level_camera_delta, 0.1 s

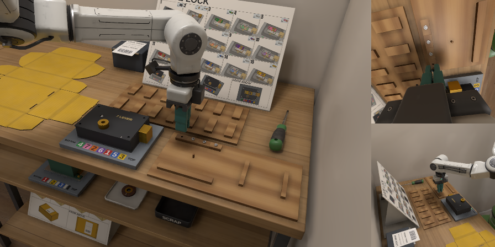R 10 463 616, 0 100 0, -34 0 -94, 8. Base. Camera 1368, 2 60 80, 100 -4 0

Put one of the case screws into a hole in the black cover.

R490465503500479500492
